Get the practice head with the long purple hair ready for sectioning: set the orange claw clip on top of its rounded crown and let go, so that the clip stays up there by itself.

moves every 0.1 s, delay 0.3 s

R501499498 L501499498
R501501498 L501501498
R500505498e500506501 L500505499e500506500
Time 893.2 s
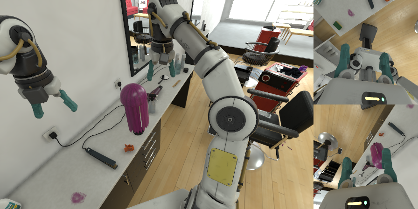C542 R503569360500600500404500471072e540558303 L429573320500600500596500529072e418556250

R500512499e499514501 L500512499e500513501
R500519499e499521501 L500519499e501521501
R501525499e501523499 L501525499e499524499
R501528498e503523497 L501528498e498525498
R501528498e503523498 L501528498e498525498
R501525498e501524499 L500526498e499525499
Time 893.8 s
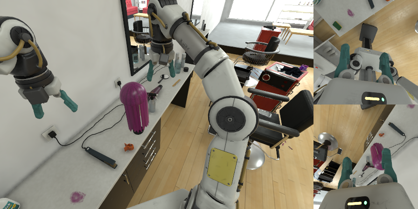C542 R503569360500600500404500471072e540558303 L429574321500600500596500529072e418556250

R500523498e500524501 L500523498e500524501
R500522499e499524501 L500521499e500524501
R500522499e500524501 L501521499e500523501
R501521499e500523501 L501521499e501523501
R501522498e500523500 L501522498e501523500
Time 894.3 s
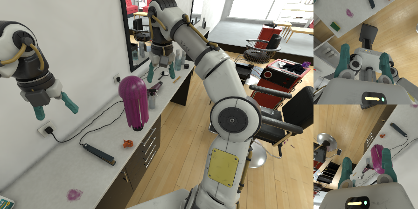C542 R503571360500600500404500471072e541557302 L429575321500600500596500529072e417556249

R501522498e500524500 L501522498e501523500
R501523498e500524500 L500523498e500524500
R501523499e500524501 L500523498e500524500
R500523499e500524501 L500523499e500524501
R500522499e500524501 L501522499e500523501
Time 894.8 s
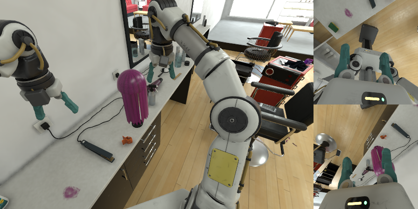C542 R503571360500600500404500471072e541557302 L429575321500600500596500529072e417556249

R500522498e500524501 L501522499e500523501
R501519498e498524502 L501519498e502523501
R501513498e496522503 L500513498e503519502
hold
hold
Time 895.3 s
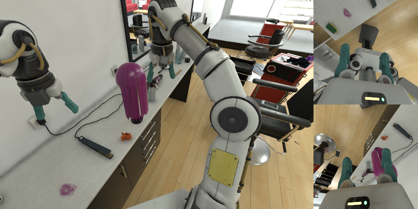C542 R503571360500600500404500471072e541557302 L429575321500600500596500529072e417556249

hold
hold
hold
R496508501497505502500
R491517504494510504500
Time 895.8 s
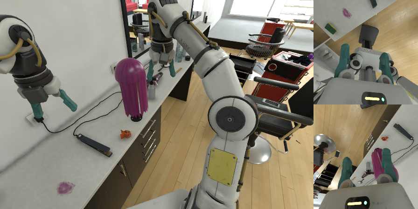C542 R503569359500600500404500471072e540558303 L429573320500600500596500529072e418556250

R485528508492514506500
R482535510491516507500
R480539511490517508500e507515521
R480540511489518508500e508518523
R479539512489518508500e509522526
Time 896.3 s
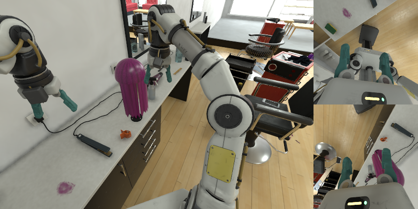C542 R499576362494600493402493483072e541559306 L428573321500600500596500529072e418556250

R479539512490518508500e510524527
R479539512490517508500e511528527
R479539512490518508500e511531526
R479539512490518508500e509534526
R479539512490518508500e509536524
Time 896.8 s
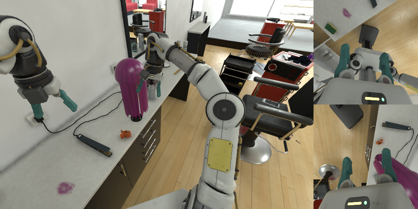C542 R489595368479595479403481514072e544568316 L429573320500600500596500529072e418556250

R479539512490518508500e507536522
R479538513490518508500e506536519
R479538513490518508500e504535517
R478538513490518508500e502532514
R479539513490518507500
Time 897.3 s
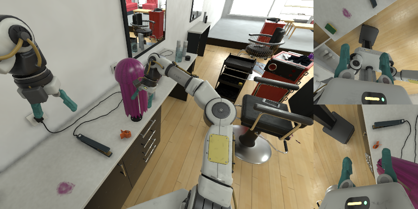C542 R479614374460587472414475545072e548583327 L429573320500600500596500529072e418556249

R479539513491518507500
R481539512491518508500
R482540512491518508500
R484541511490518508500e503536506
R485542510490518508500e503537505
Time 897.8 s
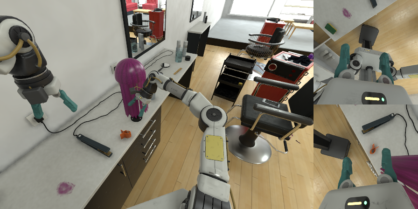C542 R469633380443577472434476571072e549598334 L429574320500600500596500529072e418556249

R487542509490518508500e504536503
R489543508490518507500
R491545507490518507500
R493544505491518507500
R496540504491518507500
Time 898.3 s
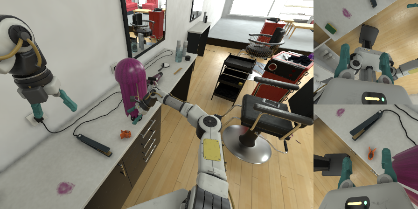C542 R461652385427564479459484590072e550613336 L429573320500600500596500529072e418556249

R498533503492516507500
R499526502492514506500
R499519500494511505500
R500510500496507503500
R501504499
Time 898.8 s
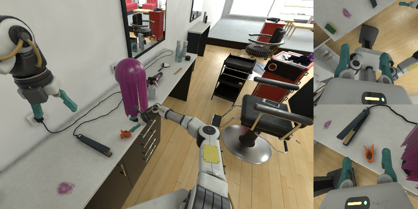C542 R458671388416553491486496599072e553627335 L429573320500600500596500529072e418556249

R501500499500501500500
hold
hold
R497510499
R493521500500500500484
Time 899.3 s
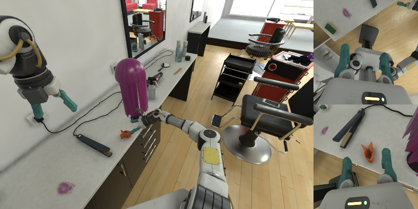C542 R458675388413550496495500600072e555632334 L429574320500600500596500529072e418556249

R488531499
R485532500501501500500
R481528498
R479521498
R481513498
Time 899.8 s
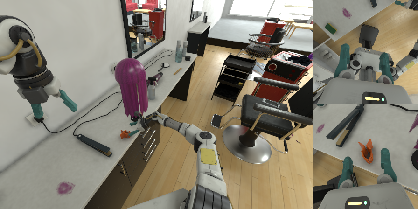C542 R455684388413550495495500600059e551636334 L429573320500600500596500529072e418556249

R486508498
R493503499
hold
hold
R501499499500500500470
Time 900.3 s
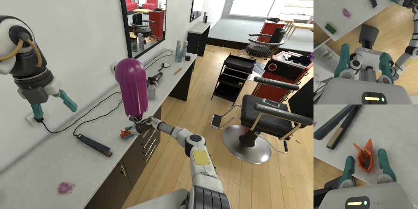C542 R447692388413550496495500600056e542641334 L429574320500600500596500529072e418556249

hold
hold
hold
hold
hold
R500499499500500500497
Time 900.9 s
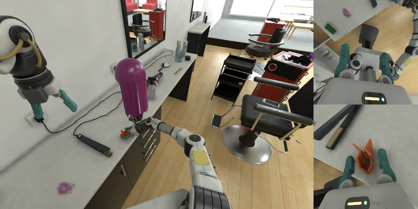C542 R447692388413550496496500600050e541642334 L429574320500600500596500529072e418556249

hold
hold
R500499499500500500496
R501499499500500500509
R501498498500500500490
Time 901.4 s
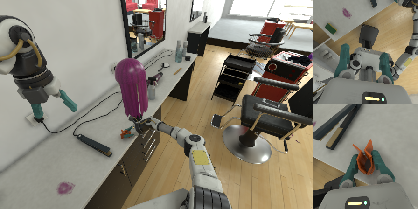C542 R447692388413550496496500600026e541642334 L429574320500600500596500529072e418556249

hold
R500498499500500500509
hold
hold
R500499499500500500490
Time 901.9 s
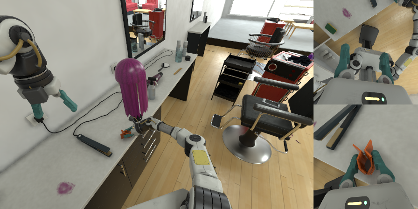C542 R447692388414550496496500600027e541642334 L429574320500600500596500529072e418556249

hold
R501499499500500500509
hold
hold
R500498498500500500490
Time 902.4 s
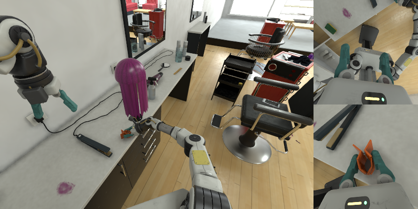C542 R447692388414550496496500600027e541642334 L429574320500600500596500529072e418556249

R500498499500500500510
R500499499500500500497
hold
R500499499500500500490
R501499499501500500490
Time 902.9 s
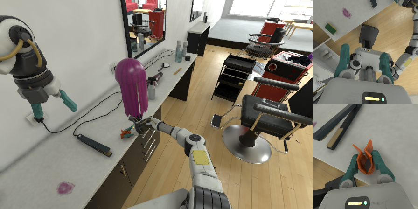C542 R447692388414550496496500600026e541641334 L429574320500600500596500529072e418556249

R501499499501500500490
R501499499500500500510
hold
hold
R500498499500500500493 L501499499
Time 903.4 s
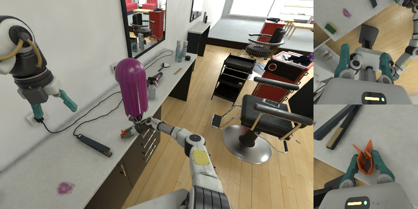C542 R447692388414550496496499600026e541641334 L429574320500600500596500529072e418556249

R500496499500500500490 L501497499
R500499499 L501499498
R501500499 L500500498
hold
hold
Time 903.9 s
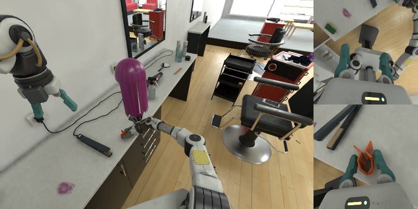C542 R447691388414550496496500600036e541641334 L429573320500600500596500529072e418556250

hold
R500499499500500500493
hold
hold
R501499499500500500504
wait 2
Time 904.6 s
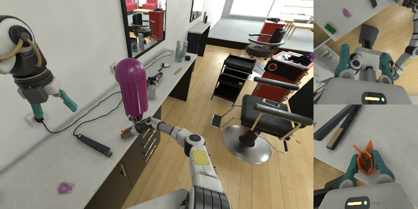C542 R447692388414550496496500600027e541641334 L429573320500600500596500529072e418556249

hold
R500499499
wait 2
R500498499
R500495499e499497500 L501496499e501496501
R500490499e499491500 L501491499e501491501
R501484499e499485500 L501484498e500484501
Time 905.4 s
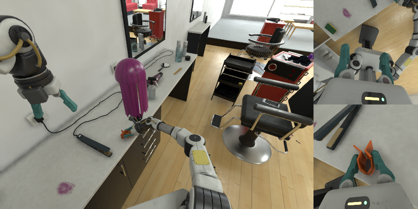C542 R447692388414550496496500600026e541641334 L429573320500600500596500529072e418556249

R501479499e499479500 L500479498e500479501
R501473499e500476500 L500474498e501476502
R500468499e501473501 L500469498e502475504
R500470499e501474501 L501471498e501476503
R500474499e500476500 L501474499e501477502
